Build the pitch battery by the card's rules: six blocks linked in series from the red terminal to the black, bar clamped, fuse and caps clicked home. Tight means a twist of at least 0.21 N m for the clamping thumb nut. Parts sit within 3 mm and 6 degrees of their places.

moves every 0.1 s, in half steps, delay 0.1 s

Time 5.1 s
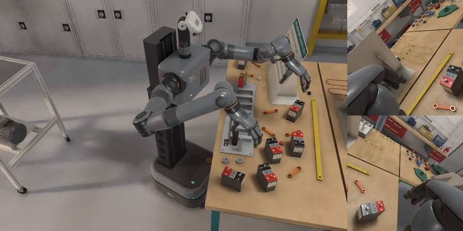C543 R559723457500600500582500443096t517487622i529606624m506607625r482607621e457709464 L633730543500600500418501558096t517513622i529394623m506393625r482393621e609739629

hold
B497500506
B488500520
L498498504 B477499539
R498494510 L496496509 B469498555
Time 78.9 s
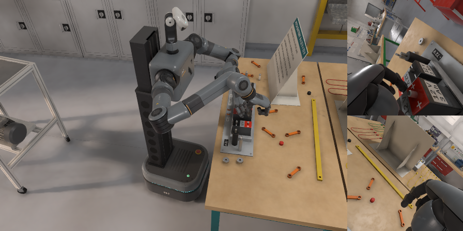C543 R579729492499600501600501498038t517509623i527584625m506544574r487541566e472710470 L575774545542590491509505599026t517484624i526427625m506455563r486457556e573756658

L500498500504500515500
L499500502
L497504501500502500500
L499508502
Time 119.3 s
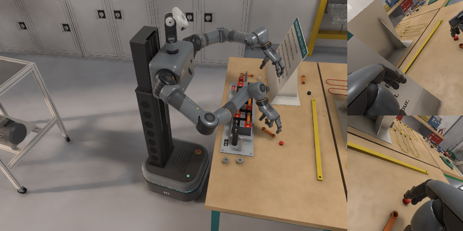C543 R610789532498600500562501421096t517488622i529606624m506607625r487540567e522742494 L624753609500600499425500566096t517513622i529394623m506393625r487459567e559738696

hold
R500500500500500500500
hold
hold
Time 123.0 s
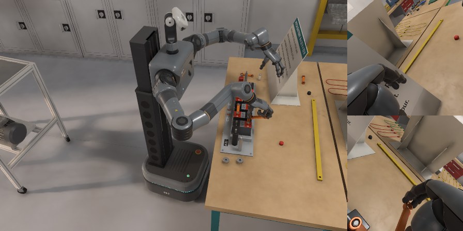C543 R590766528499600500600501501079t517499624i528594625m506597624r486542557e493726473 L624753609500600499425500566096t517513622i529394623m506393625r487459567e559738696

R443482486502420501500
R443486486502420501500
R443494486502422501500
R445500487502422501500
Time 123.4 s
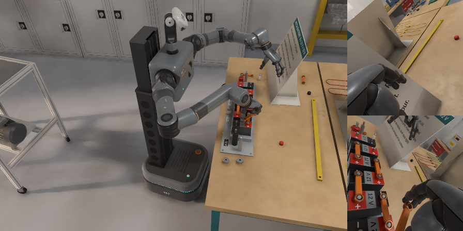C543 R578762525500600499582501557079t517499624i528594625m506597624r486542557e479718470 L624753609500600499425501566096t517513622i529394623m506393625r487459567e559738696

R445510487501422503500
R447518488501424503500
R458530491501442503500
R472538494502460501500
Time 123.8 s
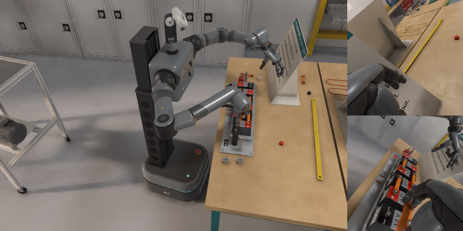C543 R565764522500600500533500594079t517499624i528594625m506597624r486542557e476719469 L624753609500600499425500566096t517513622i529394623m506393625r487459567e559738696

R486528498501480503500
R496510500501494503500
hold
hold
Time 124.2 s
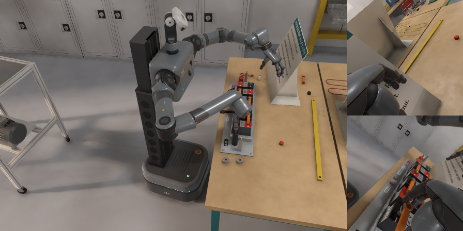C543 R562768522499600501521499598079t517499624i528594625m506597624r486542557e477722469 L624753609500600499425500566096t517513622i529394623m506393625r487459567e559738696

R501510498500498500500
R499520497
R499526497
R500524500
R500524500
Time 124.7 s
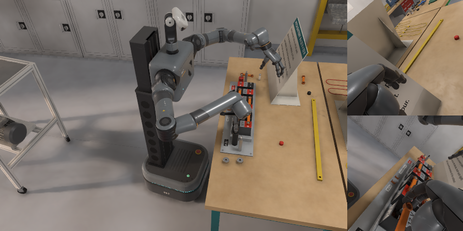C543 R562772521499600501520499598080t517499624i528594625m506596624r486542557e477723469 L624753609500600499425500566096t517513622i529394623m506393625r487459567e559738696

R500522500
R500514500
hold
hold
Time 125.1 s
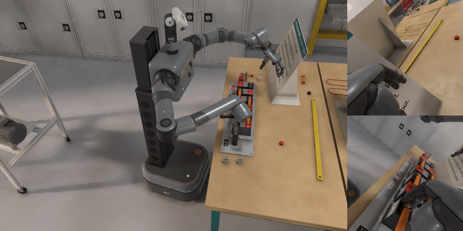C543 R562776521499600501520499598080t517499624i528594625m506596624r486542557e477725470 L624753609500600499425501566096t517513622i529394623m506393625r487459567e559738696

Rt501507501i500496501m500496500 L491502525500496500500
R500502500t500500501i500500501m500499500 L483506554500490500500
R500500500t500499500i500501500m500501500 L471510586500484500500
Rt500499500i500501500m500502500 L465516605500482500500
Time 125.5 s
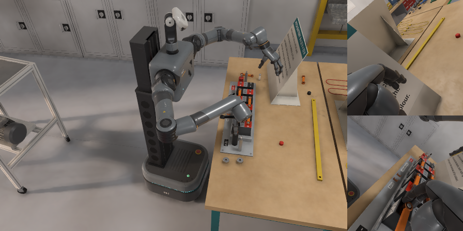C543 R562776521500600501520499598081t517498624i528595625m506597624r486542557e477725470 L622753614500600499422501563096t517513622i529394623m506393625r487459567e555737701

R500498500t500499500i500502499m500503500 L462524612502480501500e401524551
R500494500t500498500i500503500m500503500 L462532612502480501500
R500480500t500492498i501507500m500508500r500499504 L464540613501480503500
R504464502i501507500m500508501r500499505 L465550611501480503500
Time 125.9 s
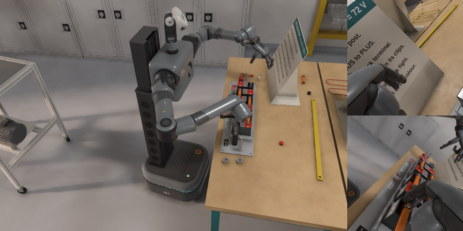C543 R562775521499600501520499598087t517495624i528597625m506600624r486542557e477725470 L614758637501600499414502551096t517513622i529394623m506393625r487459567e534742712

R521448503498510499500t500494498i501506498m500505500r500499505 L466562603502482501500
R540438502500522500500i500503499r500499505 L468576593502484501500
R564432504500534500500r500499505 L475590578502486501500
R580434507500542500500e550484506 L480600561504488502500
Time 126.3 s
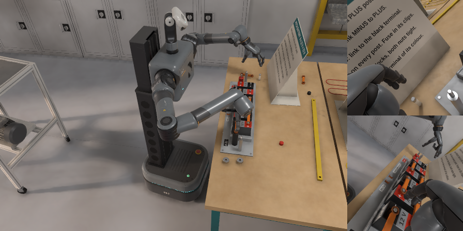C543 R565767521500600500525500597096t517488622i529605624m506607625r487541562e479722470 L608769657501600498409502541096t517513622i529394623m506393625r487459567e511754713

R589444506500546500500e552484510 L488594538
R586458507500546500500 L494578519502496501500
R566484505500536500500 L498546505500498500500
R543504501499524497500
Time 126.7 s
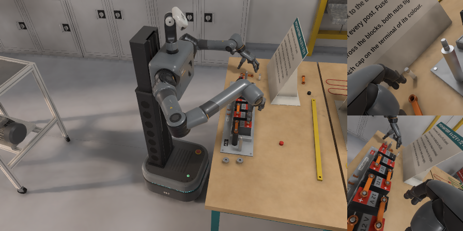C543 R584753523498600500557501582096t517487622i529606623m506607624r487540566e491720472 L605790668500600499406500534096t517513622i529394623m506393625r487459567e499759710

R520510500499512497500
R504504500
hold
hold
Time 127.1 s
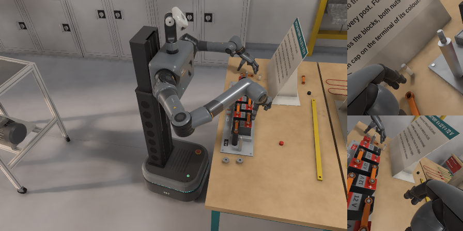C543 R590754523499600500566501575096t517487622i529606623m506607624r487540566e494720473 L604792668500600499406501534096t517513622i529394623m506393625r487459567e499759710

hold
hold
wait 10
L500506500500502500500
L502512501500504500500
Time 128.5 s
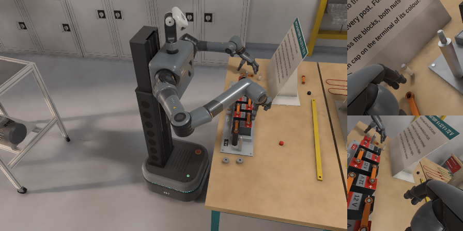C543 R590754523499600500566500575096t517487622i529606623m506607624r487540566e494720473 L604792668500600499406501534096t517513622i529394623m506393625r487459567e499759710

L502516501500504500500
L500518500500504500500
L500520500
L500518500
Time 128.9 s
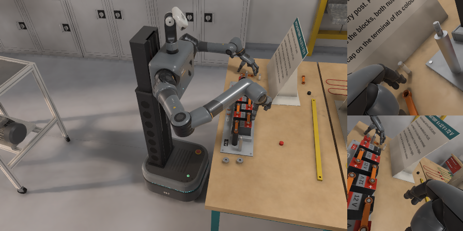C543 R590754523499600500566500575096t517487622i529606623m506607624r487540566e494720473 L605795668500600499407501537096t517513622i529394623m506393625r487459567e499760710

L500516500
L500514500
hold
hold
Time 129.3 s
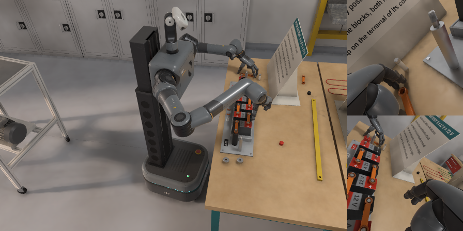C543 R590754523499600500566500575096t517487622i529606623m506607624r487540566e494720473 L605799668500600499407500537096t517513622i529394623m506393625r487459567e498761709

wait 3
L500502500t500495501i499509501m500505500
Lt500490502i499514501m500510500
Lt499489501i499514500m500512500
Lt499488500i500505500m500512500
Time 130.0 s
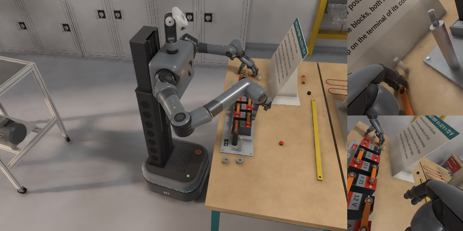C543 R590754523499600500566500575096t517487622i529606623m506607624r487540566e494720473 L605800668500600499407500537095t517510623i528400625m506396625r487459567e498761709

Lt500498500m500500501
Lt501492502i500503501m500502500r500500498
Lt501487502i499508501m500505500r500500497
Lt501484502i499509501m500507500r500500497
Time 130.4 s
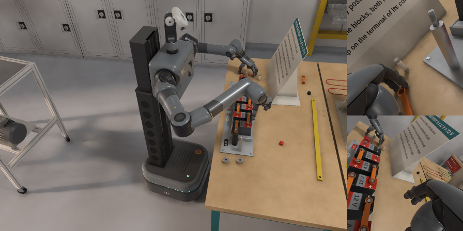C543 R590754523499600500566500575096t517487622i529606623m506607624r487540566e494720473 L605799668501600499407501537082t517503623i528407625m506402625r487459566e498761709

Lt501484501i499510500m500508500r500500497
L500496500r500500497
L498476499500502500500r500500497
L498446495500506500500r500500497
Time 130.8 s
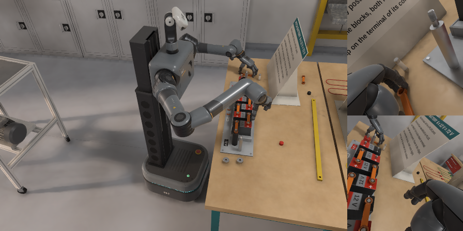C543 R590754523499600500566500575096t517487622i529606623m506607624r487540566e494720473 L605799668500600499407501537079t517502624i528408625m506403625r487459563e498761709

L492416479500518500500
L485396461500534500500r500499497
L475394441500552500500
L467400425499568502500
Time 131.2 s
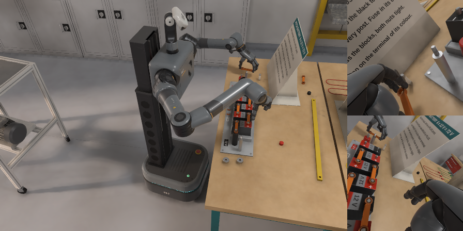C543 R590754523499600500566500575096t517487622i529606623m506607624r487540566e494720473 L604786665501600499411501545079t517502624i528409625m506403625r487459559e502756712

L464410412499578502500r500499499
L462422407500582500500
L460440406500586500500
L460458406499586502500
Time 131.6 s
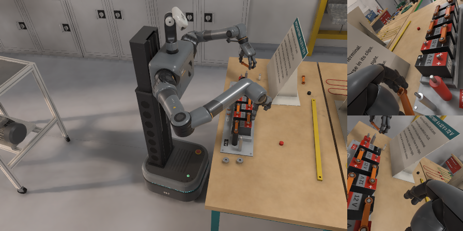C543 R590754523499600500566500575096t517487622i529606623m506607624r487540566e494720473 L595764646501600500451501587079t517502624i528409625m506403625r486458557e516749714

L461484409499582502500
L465510419499574502500
L475536443497552501500
L486552468497528501500
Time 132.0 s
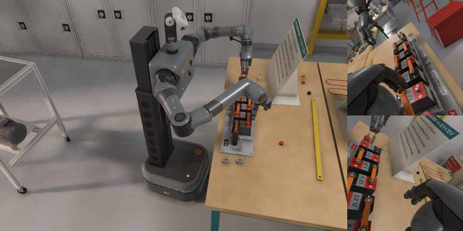C543 R590754523499600500566500575096t517487622i529606623m506607624r487540566e494720473 L587760628501600501508499600079t517502624i528409625m506403625r486457557e534742712

L493540486497512501500
hold
hold
hold
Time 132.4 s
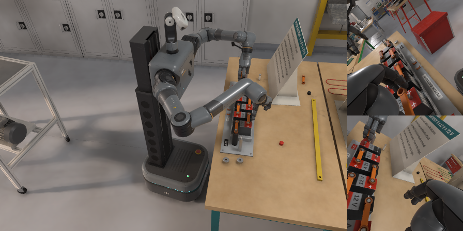C543 R590754523499600500566500575096t517487622i529606623m506607624r487540566e494720473 L585768623500600500521500598079t517502624i528409625m506403625r486457557e536743710

hold
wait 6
Lt502484502
hold
hold
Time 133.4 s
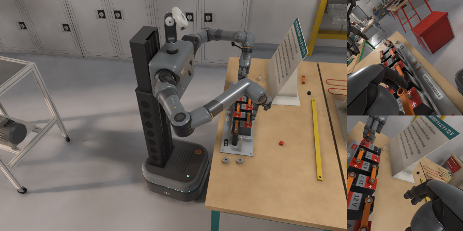C543 R590754523499600500566500575096t517487622i529606623m506607624r487540566e494720473 L585768623500600499521501598079t517502624i528409625m506403625r486457557e536743710

L500508500500504500500
L499518502500506500500
L499524502
L497526501500502500500
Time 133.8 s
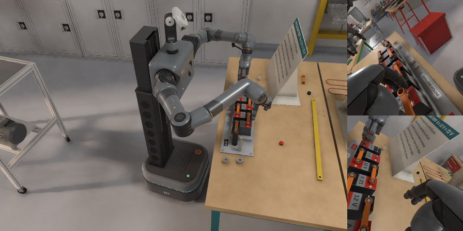C543 R590754523499600500566500575096t517487622i529606623m506607624r487540566e494720473 L585770624500600499524501597079t518502624i528409625m506404625r486457557e536744710

L498524499
L500520500
L500514500
hold
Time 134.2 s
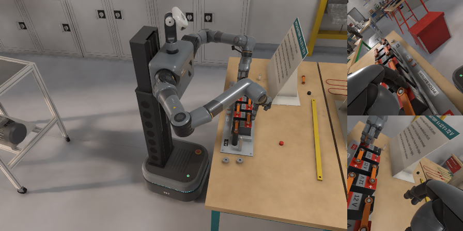C543 R590754523499600500566500575096t517487622i529606623m506607624r487540566e494720473 L585775624500600499524501597079t518502624i528409625m506404625r486457557e535745710

hold
hold
hold
hold
hold
hold
hold
hold
hold
hold
hold
hold
hold
hold
hold
Lt500484501i500508501
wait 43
Lt501485501i500508500m499507500
Lt501493501i500504500m500503500
L500500500t500501500i500499500m500499500
hold
L500498500t500501500i500498500m500498500
Lt500501500i500498500m500498500
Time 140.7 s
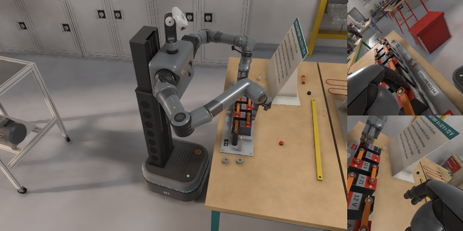C543 R590754523499600500566500575096t517487622i529606623m506607624r487540566e494720473 L585775624500600499524501597083t517504624i528407625m506402624r486457557e535745710

L500494500t500503500i500497500m500497500
L500476500t500507499i501491500m500492500r500501504
L502456501500496500500t500507498r500501505
L508432497500484500500i501494499r500501505
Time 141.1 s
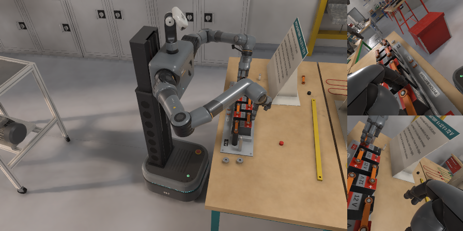C543 R590754523499600500566500575096t517487622i529606623m506607624r487540566e494720473 L585771624500600499524501597095t517509623i529399625m506396625r487458559e535745710

L514412493500470500500i500497499r500501505e516462503
L524396491500452500500r500501505
L532388488500434500500
L537392486500424500500
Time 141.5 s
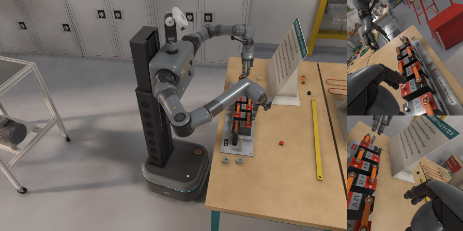C543 R590754523499600500566500575096t517487622i529606623m506607624r487540566e494720473 L588755622500600500503500600096t517513622i529395624m506393625r487459565e538738711

L538400484500422500500
L538414484499422502500i500499500
L535428485498428499500
L527458488498444499500
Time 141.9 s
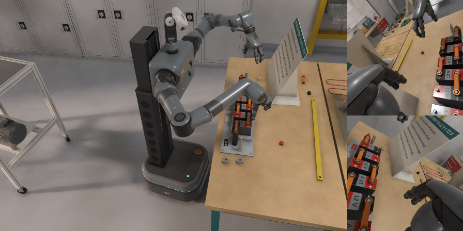C543 R590754523499600500566500575096t517487622i529606623m506607624r487540566e494720473 L596733619500600500448500585096t517513622i529394624m506393625r487460567e541721711

L518486493498462499500
L510498498498480499500
hold
L500502500
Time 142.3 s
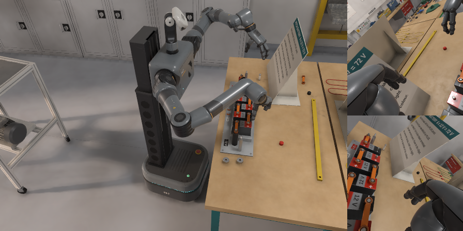C543 R590754523499600500566500575096t517487622i529606623m506607624r487540566e494720473 L600728618500600499424501565096t517513622i529394623m506393625r487460567e541709710

hold
hold
hold
B499500500
B490500500
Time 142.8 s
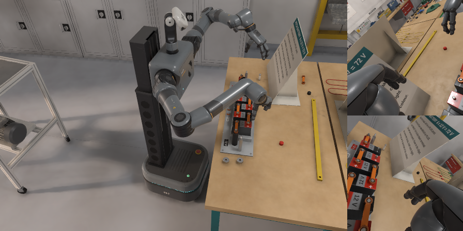C543 R590754523499600500566500575096t517487622i529606623m506607624r487540566e494720473 L600728618500600499425501566096t517513622i529394623m506393625r487460567e541709710

B476500500
B461500501
B450500503
B444500503
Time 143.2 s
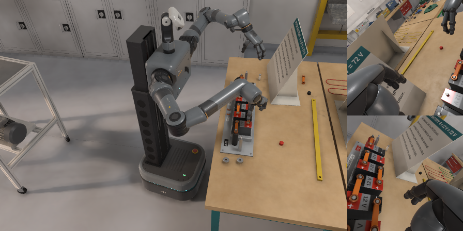C543 R584755524498600500566501575096t517487622i529606623m506607624r487540566e485720476 L596729619499600499425500566096t517513622i529394623m506393625r487460567e533709713

B444500502
B450500501
B461500501
L505502498 B476500501
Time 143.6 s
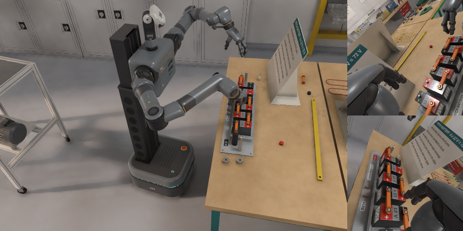C543 R561754534499600500566500575096t517487622i529606623m506607624r487540566e463720484 L572728628500600499425501566096t517513622i529394623m506393625r487460567e511709721

B491500500
B499500494
B501500485
B500500476
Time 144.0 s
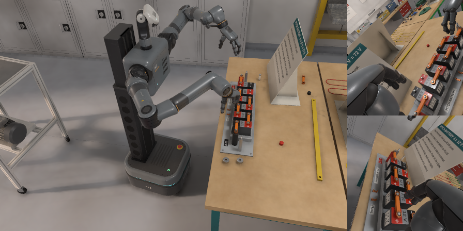C543 R553754538500600500565500576096t517487622i529606623m506607624r487540566e458720487 L564728632501600499424501566096t517513622i529394623m506393625r487460567e505709724

R495496498 B500500468
L495496498 B500500462
B500500456
R501502498 L503502497 B500500450
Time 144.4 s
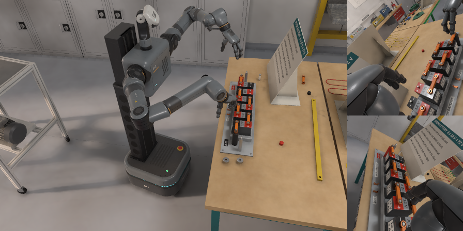C543 R546754527499600500572500570096t517487622i529606623m506607624r487540566e447720485 L565728621500600499430501572096t517513622i529394623m506393625r487460567e514709718

B500500444
B500500438
B500500433
B501500428
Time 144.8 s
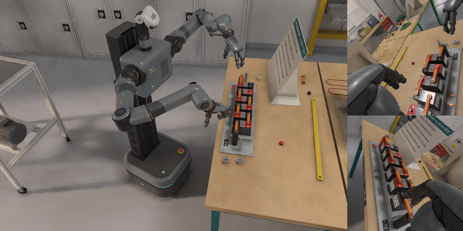C543 R531754510499600500582500557096t517487622i529606623m506607624r487540566e425720485 L565728599500600499443501582096t517513622i529394623m506393625r487460567e529709703

B501500424
L499500497 B500500420
R498500499 B500500418
B500500416
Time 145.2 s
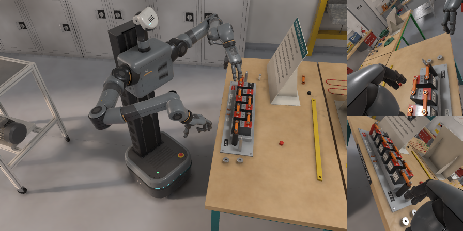C543 R506754491499600501593500538096t517487622i529606623m506607624r487540566e397720490 L558728570500600499463501593096t517513622i529394623m506393625r487460567e546708680

B500500415
R500500500 B500500414
L500500500500502500500 B501500414
B501500415
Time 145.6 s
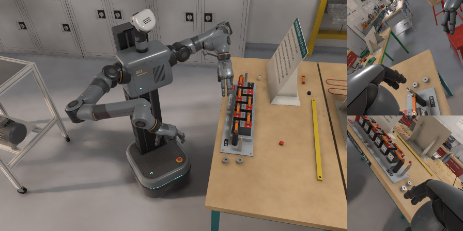C543 R477754479500600501599500517096t517487622i529606623m506607624r487540566e367720504 L545728545500600499484501599096t517513622i529394623m506393625r487460567e559708651

B500500417
B500500420
B500500423
L501500503 B500500427
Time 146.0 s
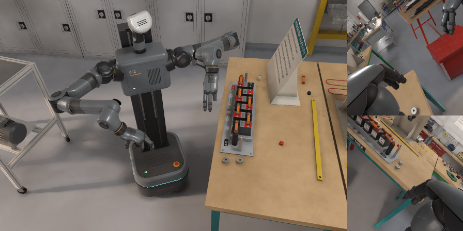C543 R437754473500600501599500489096t517487622i529606623m506607624r487540566e342720524 L521728517499600499512501599096t517513622i529394623m506393625r487460567e564708619

B500500432
B500500437
B500500443
R502500501 B500500449
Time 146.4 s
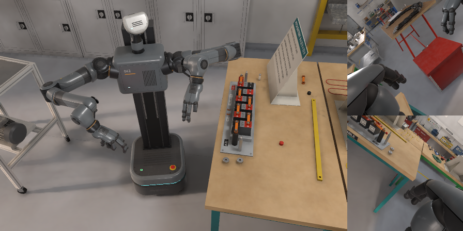C543 R408754475500600501595500469096t517487622i529606623m506607624r487540566e325720545 L500728501499600500532501595096t517513622i529394623m506393625r487460567e562708593

L502500501 B501500456
L502500501500498500500 B501500463
R503498499 L503500499 B500500471
B500500478
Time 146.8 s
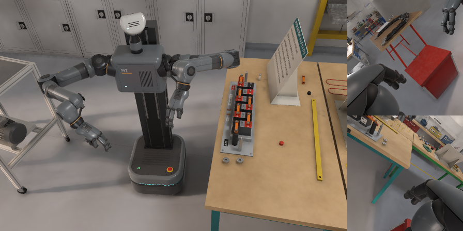C543 R391754480500600501590500457096t517487622i529606623m506607624r487540566e316720560 L485728494499600500544501590096t517513622i529394623m506393625r487460567e558709575

B500500486
R502500501 L504500502 B500500493
B498500498
L502500501 B494500498
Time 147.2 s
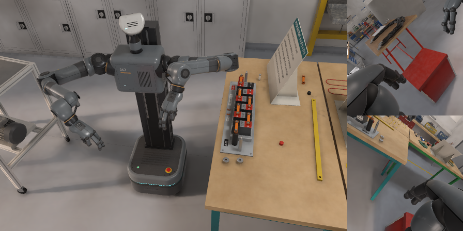C543 R383754482500600501588500452096t517487622i529606623m506607624r487540566e314720566 L478728491499600500548500587096t517513622i529394623m506393625r487460567e556709569

B489500495
B484500492
B479500489
B473500488
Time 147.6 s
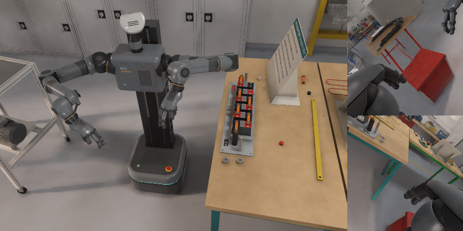C543 R382754487500600501587500450096t517487622i529606623m506607624r487540566e314720571 L477728495499600500550500587096t517513622i529394623m506393625r487460567e556709572

B469500485
B464500483
B460501480
L499498502 B456501478
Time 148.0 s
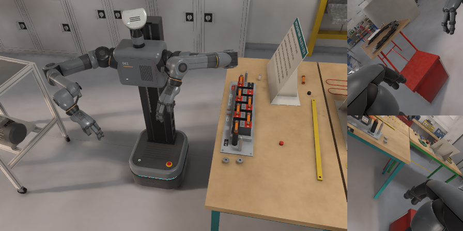C543 R379754502500600501585500447096t517487622i529606623m506607624r487540566e315720589 L474728506499600500553500585096t517513622i529394623m506393625r487460567e556709580

B452501477
B447501476
B444501473
L500498504 B441501471
